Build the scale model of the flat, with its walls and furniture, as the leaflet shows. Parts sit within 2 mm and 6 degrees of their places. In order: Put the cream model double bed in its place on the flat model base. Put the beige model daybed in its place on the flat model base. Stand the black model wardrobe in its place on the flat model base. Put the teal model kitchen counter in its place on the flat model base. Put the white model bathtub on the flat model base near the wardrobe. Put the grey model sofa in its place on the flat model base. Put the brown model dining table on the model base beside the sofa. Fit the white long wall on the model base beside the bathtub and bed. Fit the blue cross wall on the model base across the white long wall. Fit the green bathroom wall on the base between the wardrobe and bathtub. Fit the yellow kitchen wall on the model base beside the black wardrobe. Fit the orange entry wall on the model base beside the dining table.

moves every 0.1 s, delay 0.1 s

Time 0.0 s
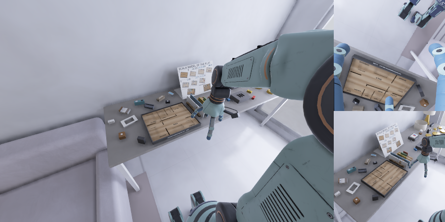C544 R551608341500600499407499464142t500418647i571541647m429541647e546509262

hold
B503500504
B511499514
B521497527
B531496541
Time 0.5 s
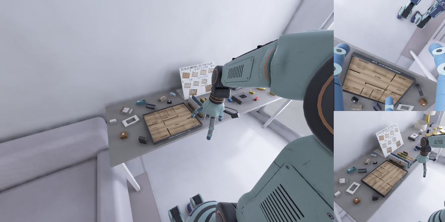C543 R551608341500600500407500464142t500418647i571541647m429541647e546509262

B540496552
B548496561
B553495569
B556495573
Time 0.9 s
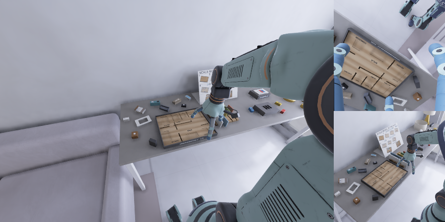C544 R551608341500600500407500464142t500418647i571541647m429541647e547509260

B557496575
B556496573
B552496568
B548496563
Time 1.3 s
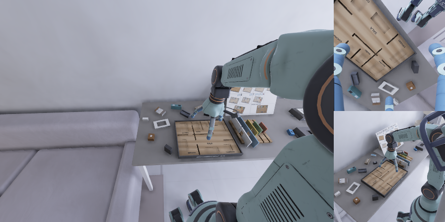C544 R551609341500600499407500464142t500418647i571541647m429541647e547509259

B541496554
B533496542
B523497530
B512499517
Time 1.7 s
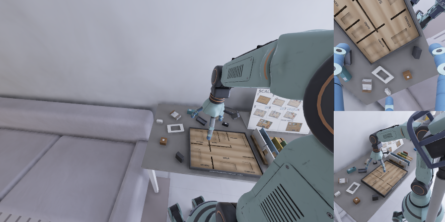C544 R551609341500600499407500464142t500418647i571541647m429541647e546509260

hold
hold
hold
hold
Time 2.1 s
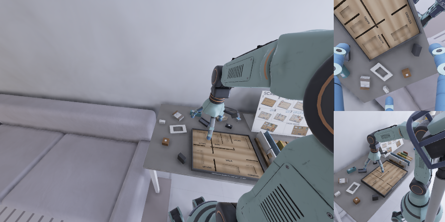C544 R551608341500600499407500464142t500418647i571541647m429541647e546509263

hold
hold
hold
R497505508500503500500t500511500i491495500m509495500
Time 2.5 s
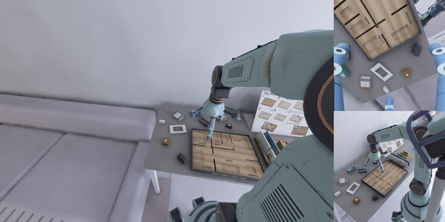C544 R551608341500600499407499464142t500418647i571541647m429541647e546509262

R493510517500506500500t500512500i490494500m510494500
R490516527500510500500t500510499i491495499m509495499
R488520533500515500500t500507499i491495499m509495499
R486522536500518500500t500506500i490494500m510494500
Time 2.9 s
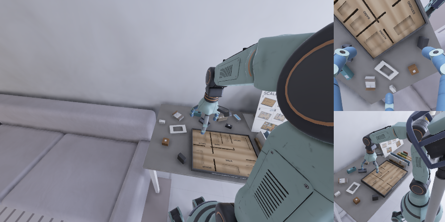C544 R548614350500600499403500475122t500431646i560534647m440534647e546510271

R485523538501518500500t500506500i489494500m511494500
R486523538501518501500t500506500i495497500m505497500
R486523538501519501500t500507500i496498500m504498500
R486523538501518500500t500508500i497498500m503498500
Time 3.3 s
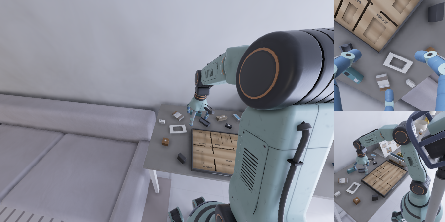C544 R542624366500600499400500503101t500439646i550529647m450529647e545517289

R485523537501518500500t500499500i495497500m505497500
R485523538501518500500t500509500i482490498m518490498
R486523539501518500500t500503500i499500500m501500500
R486523538501518500500t500504500i499499500m501499500
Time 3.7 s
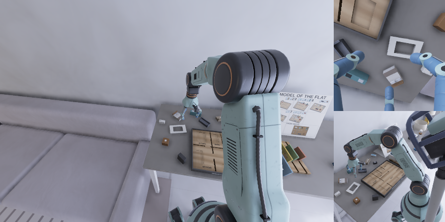C544 R535634383500600499405500531080t500446647i539522646m461522646e542528305

R486523537501518500500t500499500i508504501m492504501
R486524537502518500500
R486525537501518500500
R487524535501517501500
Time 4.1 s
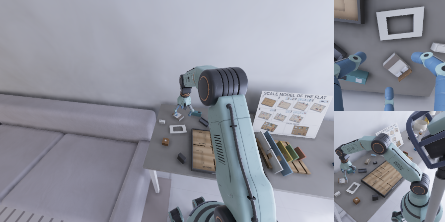C544 R529645399501600499417501556089t500447647i545526647m455526647e539542320

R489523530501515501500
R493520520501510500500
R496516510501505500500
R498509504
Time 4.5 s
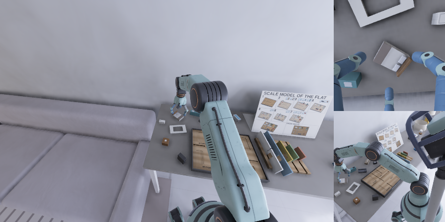C544 R524654410500600499429501570090t500447647i546526647m454526647e536558330

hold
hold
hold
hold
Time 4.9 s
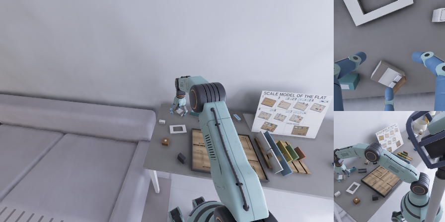C544 R524656411500600500429500571090t500447647i546526647m454526647e536560331

R505499507
R509498515500501500500
R512497522500502500500
R512498525500503500500
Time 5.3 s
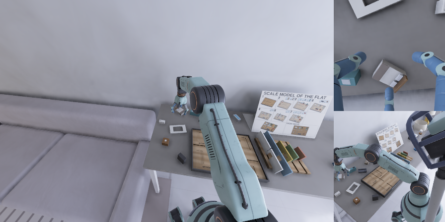C544 R526655415500600500430500572090t500447647i546526647m454526647e537563333

R510501520
R506504512
R502503505
hold
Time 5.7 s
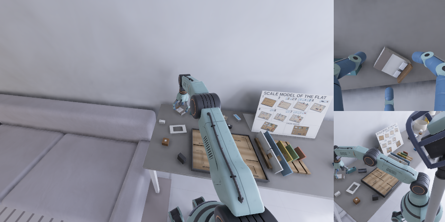C544 R530656423500600500432500573090t500447647i546526647m454526647e539576338

hold
R502507504501501500500t500505500i496498500m504498500
R503514509
R502520508500501500500t500505500i496498500m504498500
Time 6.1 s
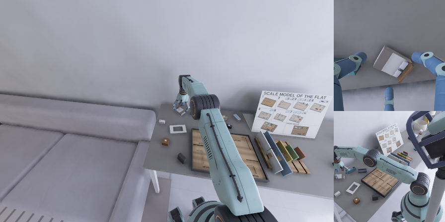C544 R531658424500600500432500574086t500449647i544525647m456525647e540578338

R501523503t500505500i496498500m504498500
R500520501t500505500i496498500m504498500
R500517500t500505500i496498500m504498500
R500510500t500505500i496497500m504497500
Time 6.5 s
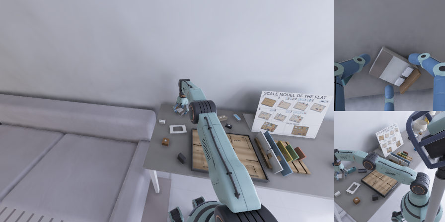C544 R531667425500600500433500574075t500455647i540523647m460523647e540587340

Rt500505500i495497500m505497500
Rt500505500i495497500m505497500
Rt500505500i495497500m505497500
Rt500505500i495497500m502499500
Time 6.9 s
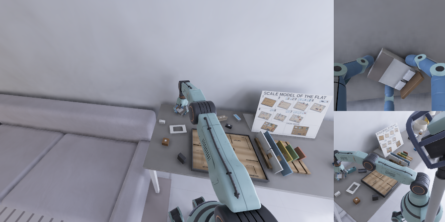C544 R531668425500600500433500574064t500462647i535520647m465520647e540588340

Rt500505500i499500500m500500499
Rt500503499i495498498m506497498
Rt500505498i490495497m511494497
Rt500507497i486493496m515492496
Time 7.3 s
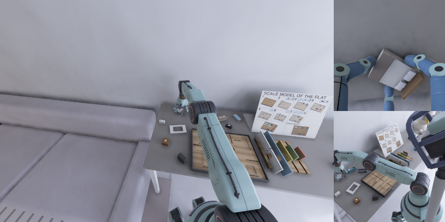C544 R531668425500600500433500574060t500465647i534519647m465519646e540588340

Rt500507498i487494497m514494497
R500498500
R500490499500501500500
R502482497500503500500
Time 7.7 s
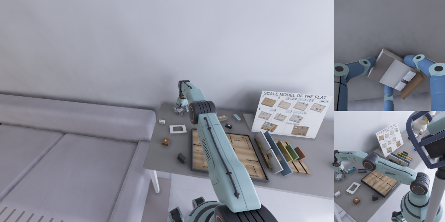C544 R531668425500600500433500574058t500466646i533518646m466518646e540588340

R506475488500507500500i487495497
R511474477500512500500
R515477466501515500500
R518484458500516500500
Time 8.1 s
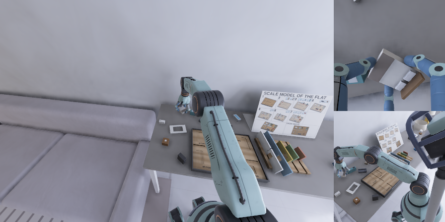C544 R534658418500600501444499583058t500466646i533518646m466518646e541572336

R520490454500516500500
R521496454500517500500
R521498453499517500500
R520500453499517500500
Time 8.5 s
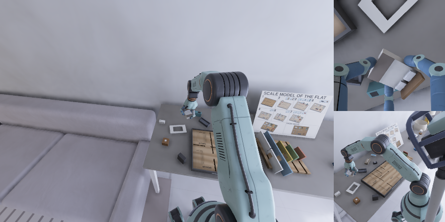C544 R543654399500600502467498594058t500466646i533518646m466518646e544547324

R520501453499516500500
R520501454499516500500i486496497m514496497
R520502454499517499500
R520505456499516499500
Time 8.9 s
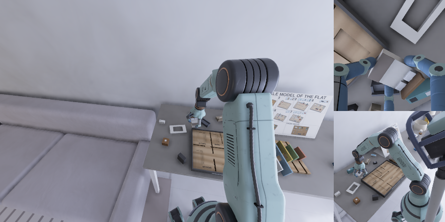C544 R553654378501600502491498600058t500466646i533519647m466519646e547534313

R518508461500515500500
R514510467500512500500
R509512479499507500500
R504513491499503500500
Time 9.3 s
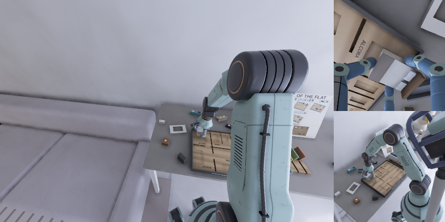C544 R560657362502600502512497599058t500466646i533519647m466519646e550528306

R501509497
hold
R500500500
hold
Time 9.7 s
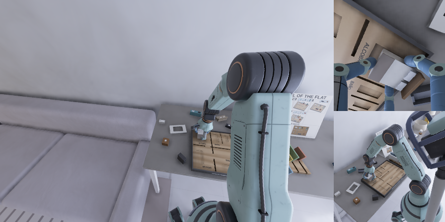C544 R560660361502600502513498599058t500466646i533519647m466519646e551529307

R500500499
R500499493
R501499487500501500500
R501499491t500505499i486497497
hold
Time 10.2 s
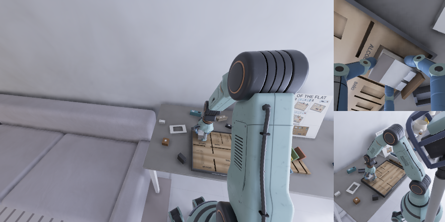C544 R561660358502600501514498599058t500466646i533519647m466519646e551528306

R500500500
hold
R500501500
R500505500501499498500
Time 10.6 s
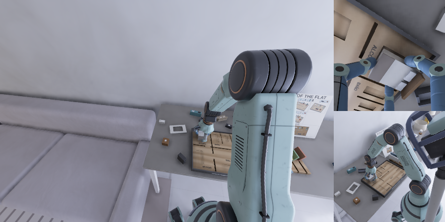C544 R561660357502600501514498599058t500466646i533519647m466519647e551527305

R500508500502499497500
R499507500
R499505499
R499503499
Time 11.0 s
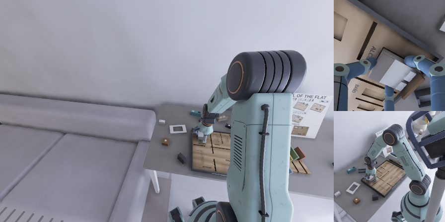C544 R561663357504600503513496599058t500466646i533519647m466519647e550528307

R498501499
R498501499m514496497
R500501499t500504499i485496496
R501502500499500501500m515496497
